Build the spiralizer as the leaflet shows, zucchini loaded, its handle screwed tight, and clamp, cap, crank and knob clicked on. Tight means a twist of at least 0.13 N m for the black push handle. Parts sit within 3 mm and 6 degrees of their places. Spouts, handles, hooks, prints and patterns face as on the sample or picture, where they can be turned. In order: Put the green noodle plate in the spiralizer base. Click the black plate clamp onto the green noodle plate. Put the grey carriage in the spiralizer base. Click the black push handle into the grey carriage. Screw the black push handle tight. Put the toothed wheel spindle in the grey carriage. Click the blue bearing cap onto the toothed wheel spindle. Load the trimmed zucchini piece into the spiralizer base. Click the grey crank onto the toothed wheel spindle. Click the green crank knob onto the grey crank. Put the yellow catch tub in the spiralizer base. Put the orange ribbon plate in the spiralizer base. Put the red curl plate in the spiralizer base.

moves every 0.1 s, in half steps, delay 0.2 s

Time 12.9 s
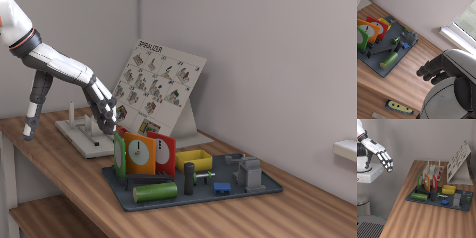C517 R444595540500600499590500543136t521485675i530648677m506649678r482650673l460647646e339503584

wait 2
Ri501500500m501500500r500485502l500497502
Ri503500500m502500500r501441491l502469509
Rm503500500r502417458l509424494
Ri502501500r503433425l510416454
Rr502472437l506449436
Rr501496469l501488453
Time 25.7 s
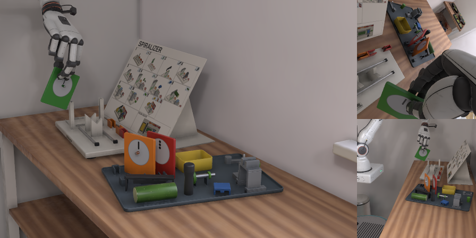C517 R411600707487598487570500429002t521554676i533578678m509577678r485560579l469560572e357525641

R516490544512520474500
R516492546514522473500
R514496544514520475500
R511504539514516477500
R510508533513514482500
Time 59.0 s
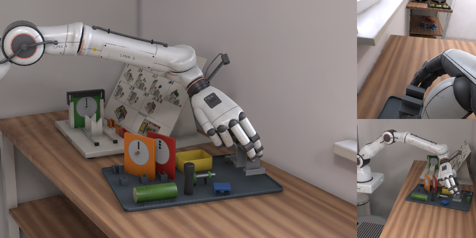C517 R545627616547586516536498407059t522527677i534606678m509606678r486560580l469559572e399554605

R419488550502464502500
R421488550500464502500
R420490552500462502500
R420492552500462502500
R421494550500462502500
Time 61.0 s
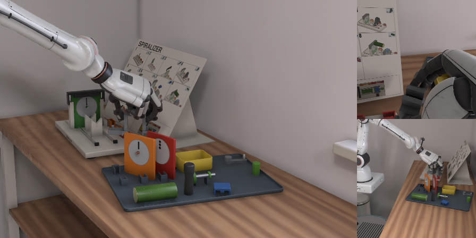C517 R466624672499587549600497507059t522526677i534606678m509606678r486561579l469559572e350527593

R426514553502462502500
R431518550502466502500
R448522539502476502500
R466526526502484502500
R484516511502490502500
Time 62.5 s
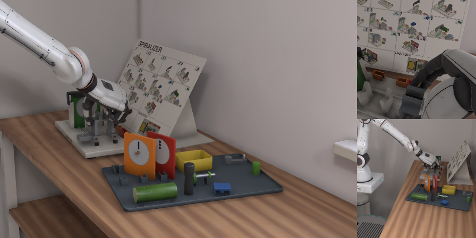C517 R443634689480587545590498543059t522526677i534606678m509606678r486561579l469559572e353528596

R500512498
hold
hold
hold
Rt501513498i500494499m499493498
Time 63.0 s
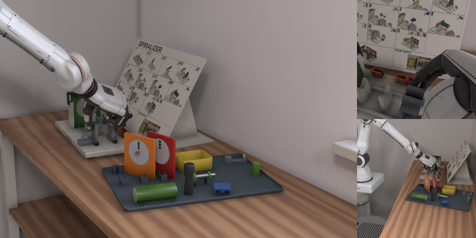C517 R443638688481587545590498543060t522526677i534607678m509607678r486561579l469559572e355528597

Rt500499500i500499500m500499500
Ri500501500m500501500
Rt500499500i500502500m500501500
Rt500499500i500502500m500502500
Rt500498500i500502500m500502500
Rt500495500i500504500m500505500r500497504l501498504
Rr500496505l500498505
Rt499498500m500502500r500497509l501498508
Rr500499507l501499506
R500490498r500500506l500500504
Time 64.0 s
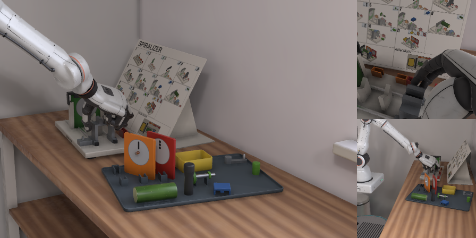C517 R443638688480587545590498543072t522520677i534613678m510613678r486557586l469557578e355528597

R498478500m499500500l500500502
R498468498r500500503l501500502
R500466498r500500503l501500502
R500474498l501500502
Rl500499501
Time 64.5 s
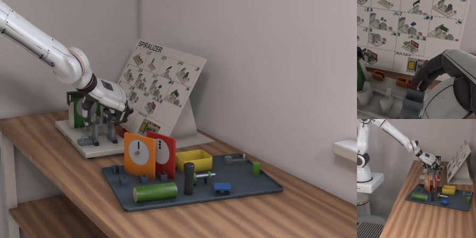C517 R443633689481587545590498543072t521520677i534613678m509613678r486557592l470556583e353527596

hold
hold
R500498498
R501496496
R511480484498496498500
R525464467497490496500t500503500i500497500m500497500
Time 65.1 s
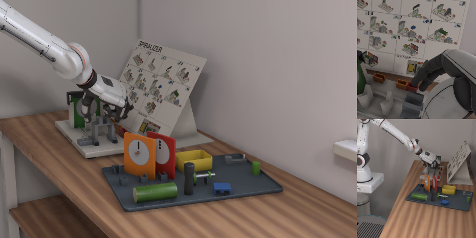C517 R443631689481587545590498543072t521520677i534613678m509613678r486557594l469555584e351527595

R542458448495484493500t500509500i500491500m500491500
R555462432492480491500t500512500i500488500m500488500
R562468423492476489500t500511500i500488500m500488500
R563474418490476490500t500503500i500495500m500495500
R565478418490476490500t500503500i500497500m500496500
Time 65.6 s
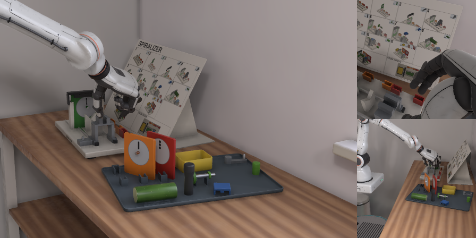C517 R454622675481591538584495555051t521530677i534602678m509603678r486557594l469555584e353527593

R567480418490476490500t500499500m500499500
R565484418490476490500t500506499i499496499m500496499r500500498l501500499
R563488418490476490500t500502500i500499500m500499500r499500500l501500500
R563490418490476490500t500505499i499498500m500498499r500500499
R565490418490476488500t500500501i500501500m500501500r500500501
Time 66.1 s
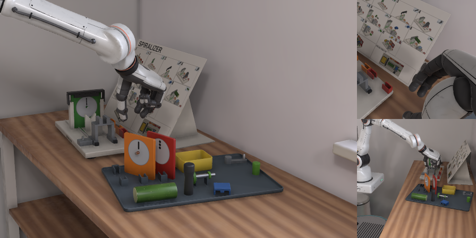C517 R473617649483596523566494575039t521536676i534596678m509596678r486557593l470555584e368531591

R565494418490476488500i500501500
R563496418490476490500t500499500
R563500418490476490500
R563502418490476488500
R563508418490476488500
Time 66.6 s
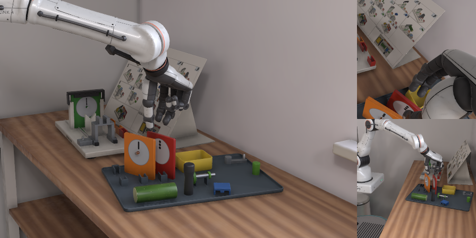C517 R491616625490599510546495589039t521536677i534597678m509597678r486557594l470555584e385540586

R562516421490478488500
R557526427492480489500
R546532437492482491500
R529538458495488495500
R513534482497494496500
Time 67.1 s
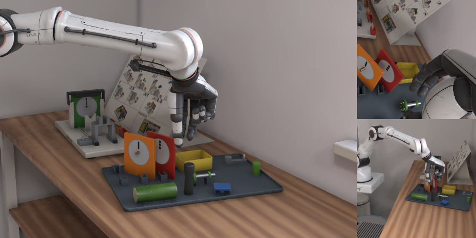C517 R508622604499600501526499596040t521536676i534597678m509597678r486557594l470555584e402555580

R505520493
R500504498498500498500
R498498500
hold
hold
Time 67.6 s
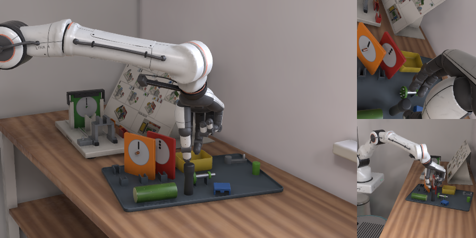C517 R510627601500600499524501597040t521536676i534597678m509597678r486557594l470555584e405558579

hold
R496518501
R496538503
R498546502
R498540500t500502500i500498500m500498500
R498526498t500508500i500492500m500492500
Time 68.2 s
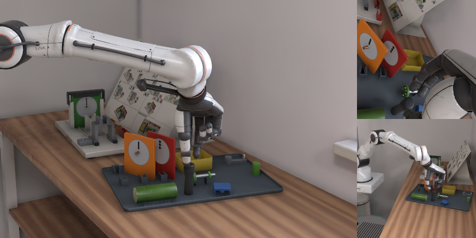C517 R510633601500600499524501597040t521536676i534597678m509597678r486557594l470555584e405558579

R498512498t500511500i500489500m500489500
Rt500506499i500497499m500498499r500500499l500500499
Rt500499500i500499500m500499500r499500500l500500501
Rt501506498i499496499m500496499r500500499l500501500
Rt502518495i499489498m500490497r500500496l501501497
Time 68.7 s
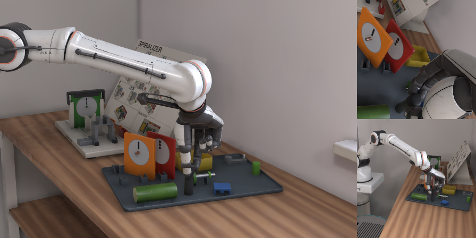C517 R510638601500600499524501597024t521544676i534590678m509589677r486557594l470555584e406559579

Rt503528491i498485496m500486495
Rt503528490i498486495m499487494r500500496l501501496
Ri497485495m499486494r500500496l501501496
Rr500500496
Rt502526491m500487495r500501496l500501497
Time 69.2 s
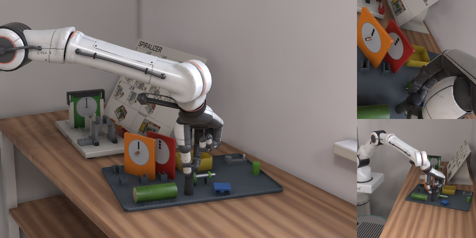C517 R510638601500600499524501597018t522547676i534587678m509586677r486557590l470556581e406559579

Rm500488495r500501496l500501497
hold
Rt502524492i498487495r500501496l500501497
R498494500t502522493i498487496m500489496l500501497
R498474500r499502498
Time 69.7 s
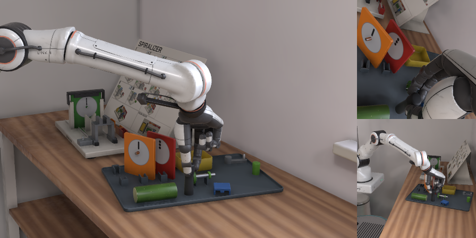C517 R510638601500600499524501597018t521547676i534587678m509586677r486558583l470558575e406559579

R498452500i498488496r499502499
R498440500t502521493r499502499
R494436503500498500500i498489497m499490496
R486422513500494500500t502520494r500501499
R474414525500490500500
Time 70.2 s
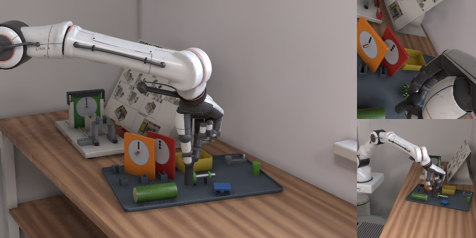C517 R510628601501600499523501597019t521546676i534586678m509586678r486560580l469559572e404557579

R458418540500484500500
R444428552500478502500t502519494i498490496m500491496
R435442562500474502500t502518495
R430452565500470502500i498491497m500492497
R425460570500470502500i498490497
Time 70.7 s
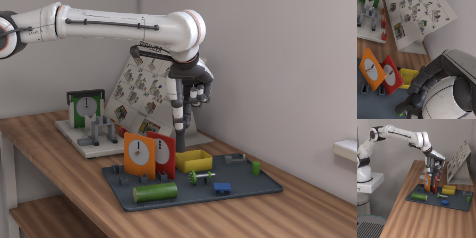C517 R500607611501600499509500600019t521546676i534586678m509586677r486561580l469559572e398550584

R423468570500470502500t502519494m499491496
R423476572501468504500
R425482572499468504500
R423488572499468504500
R419490573500468502500
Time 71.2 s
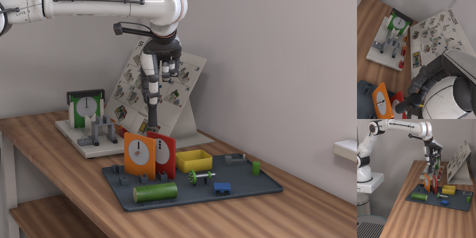C517 R483599628502600500483501599019t521546676i534587678m508586677r486561580l469559572e390543590

R421496572500468502500
R421502572501468504500
R421508574501468504500
R423510572500468502500
R421516572500468502500
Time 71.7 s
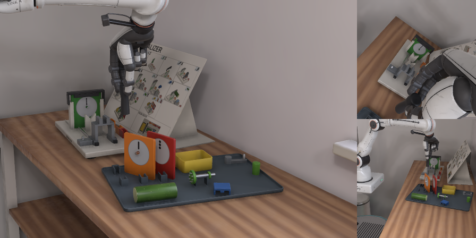C517 R460598650501600499452502588019t521546676i534587678m508586677r486561580l469559572e380538599

R424522568500470502500
R426530565503470504500
R428540565503472504500
R435552560500474502500
R442558551500476502500
